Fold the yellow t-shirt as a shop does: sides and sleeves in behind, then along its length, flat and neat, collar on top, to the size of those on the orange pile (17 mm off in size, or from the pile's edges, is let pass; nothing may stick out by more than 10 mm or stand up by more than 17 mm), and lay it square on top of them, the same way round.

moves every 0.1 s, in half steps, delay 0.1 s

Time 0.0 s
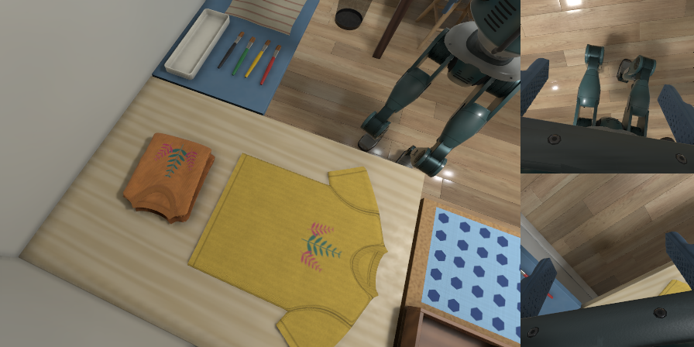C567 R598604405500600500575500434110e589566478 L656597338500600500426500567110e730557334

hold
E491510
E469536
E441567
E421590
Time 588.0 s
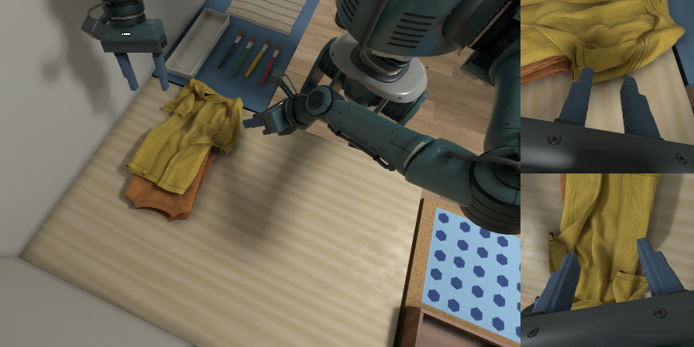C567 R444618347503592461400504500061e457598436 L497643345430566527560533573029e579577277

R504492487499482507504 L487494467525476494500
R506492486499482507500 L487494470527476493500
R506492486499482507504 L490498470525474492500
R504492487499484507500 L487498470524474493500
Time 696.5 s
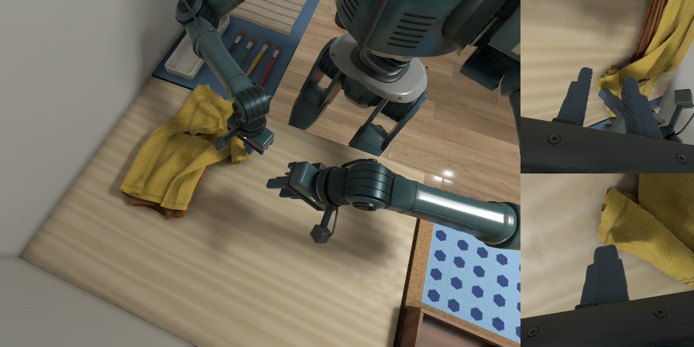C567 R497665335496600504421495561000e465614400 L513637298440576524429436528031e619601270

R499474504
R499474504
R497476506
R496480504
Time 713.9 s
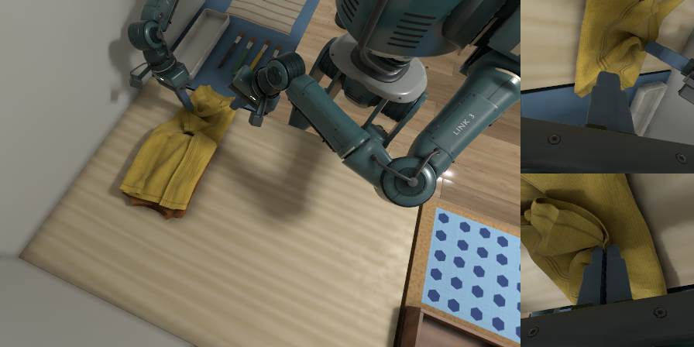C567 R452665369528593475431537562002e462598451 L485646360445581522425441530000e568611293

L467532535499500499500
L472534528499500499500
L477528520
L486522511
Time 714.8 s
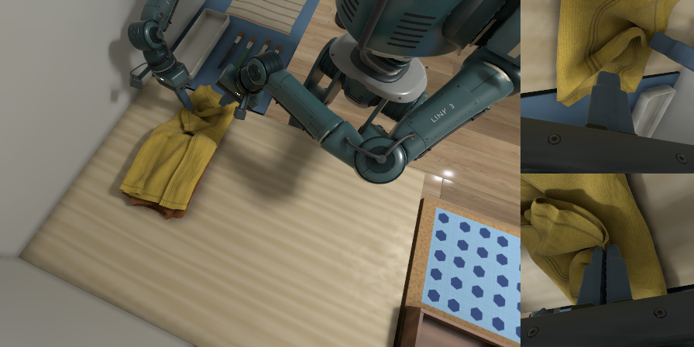C567 R452665369528593475431537562002e462598451 L477655368446582521424442530000e560615304

L494504500
L493508501
L493510501501500499500
L494510500
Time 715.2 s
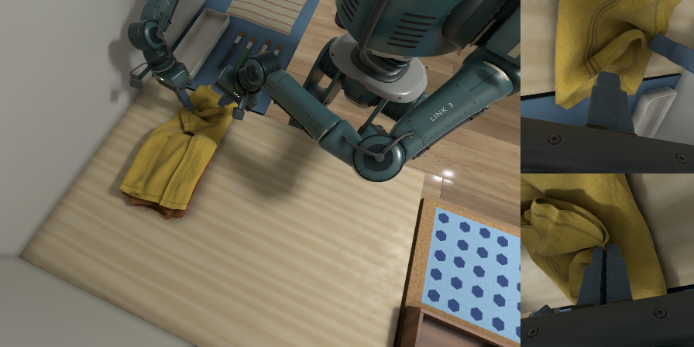C567 R452665369528593475431537562002e462598451 L476656368447582521424443530000e559614305

L492508500
L493508501
L493508501
L494510500
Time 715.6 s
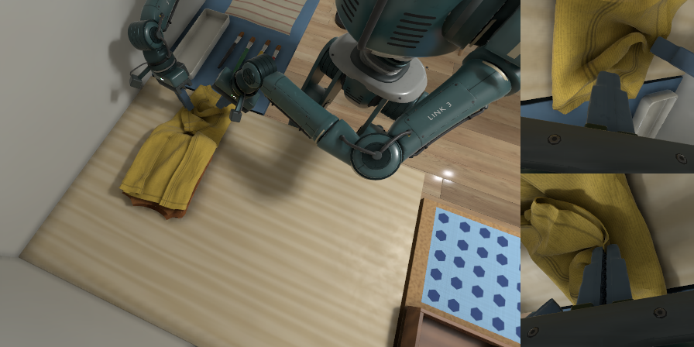C567 R452665369528593475431537562002e462598451 L474659368447582521423443530000e559615306

L493510501
L493510501
L494510500
L494510500
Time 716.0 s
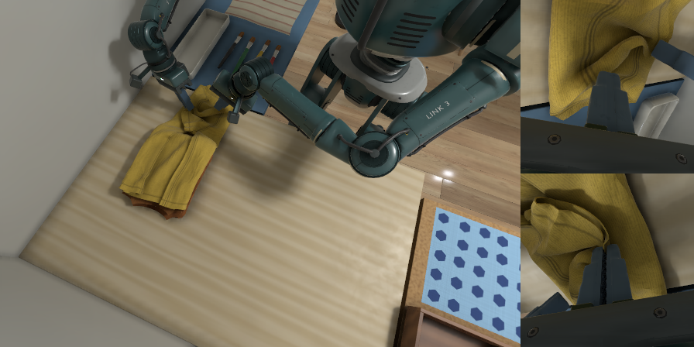C567 R452665369528593475431537562002e462598451 L473661368447582521423443530000e558615307

L494510500
L496510501
L499510501
L499512501
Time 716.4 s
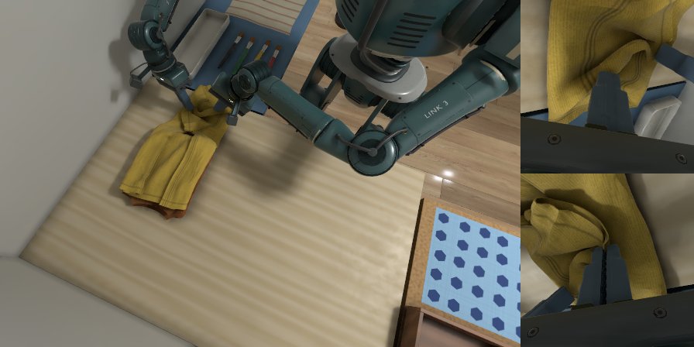C567 R452665369528593475431537562002e462598451 L472663369447582521423443530000e558616308

L499512501
L500510503
L500510503
L500510503
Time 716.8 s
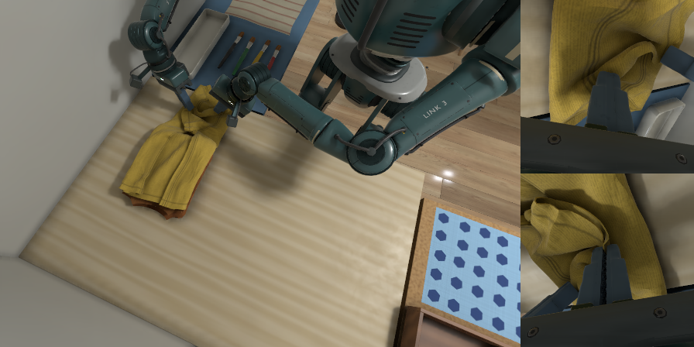C567 R452665369528593475431537562002e462598451 L472665369447582521423443530000e558617309

L501510504
L504508507
L504506510
L504502510
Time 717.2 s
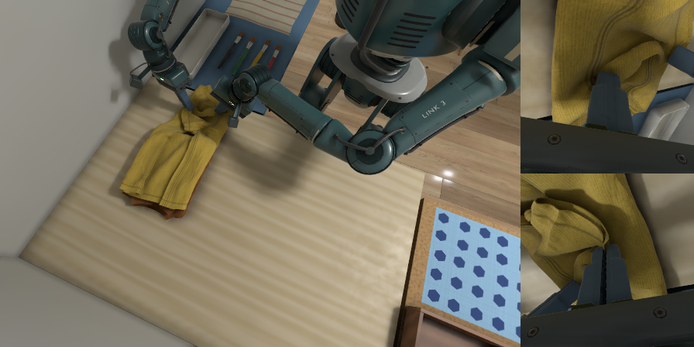C567 R452665369528593475431537562002e462598451 L472667370447582521424443530000e558618310

L504502510
L506502509
L507502510
L504502510
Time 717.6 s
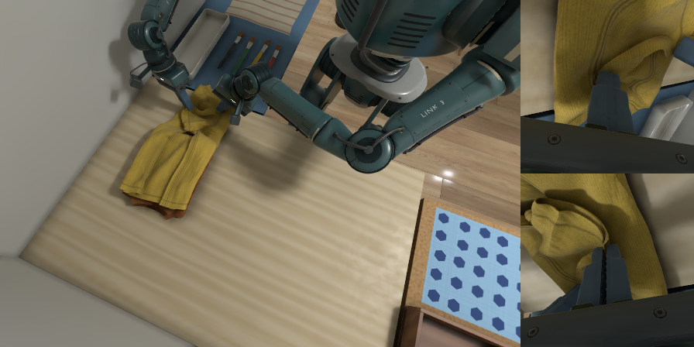C567 R452665369528593475431537562002e462598451 L473667372447582521424443530000e558619311

L504502510
L504502507
L504502507
hold
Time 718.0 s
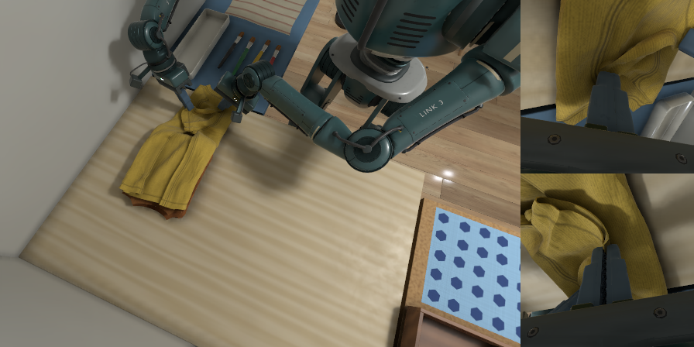C567 R452665369528593475431537562002e462598451 L474668374447582521423443530000e558619312

hold
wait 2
L501502501499500501500
R500502500499502499500 L503502500
R499502499499504499500 L506502500
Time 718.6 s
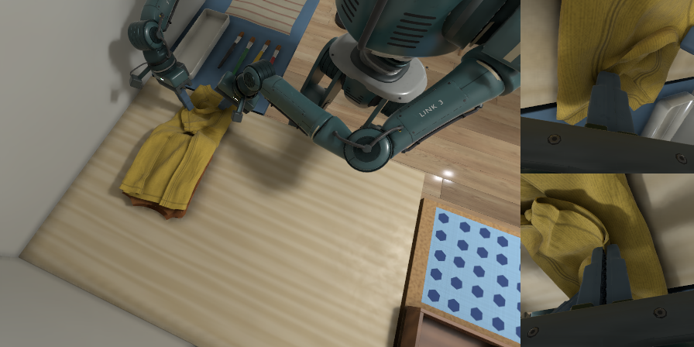C567 R452665369528593475431537562002e462598451 L474668374447582521424443530000e558619312

R499500499500506500500 L507500499
R497500497500506500500 L507500499
R496500499500506500500 L506502497
R496500499500506500500 L506502497
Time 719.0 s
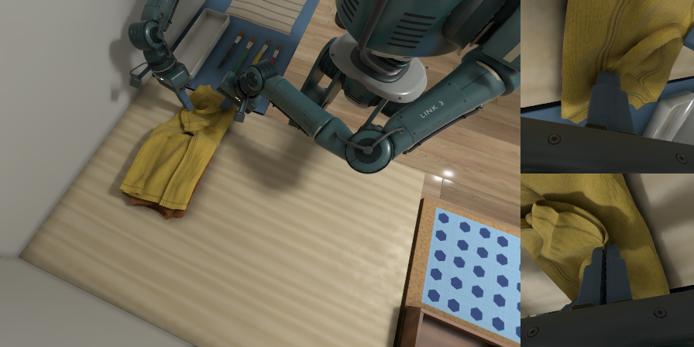C567 R451665368527593474433538564002e462598452 L475668374447582521424443530000e559620311

R496500499500506500500 L507500499
R497500497500506500500 L506500500
R497500497500506500500 L506500500
R497500497
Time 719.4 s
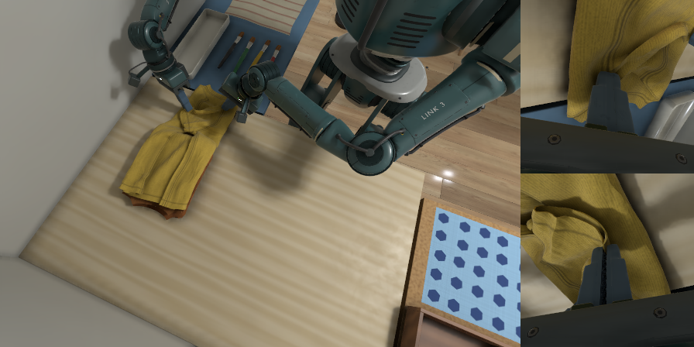C567 R450665368526593473436538567002e462598452 L477668374447582521424443530000e560620310

R499500499500502500500 L503500500
L501502499
hold
hold
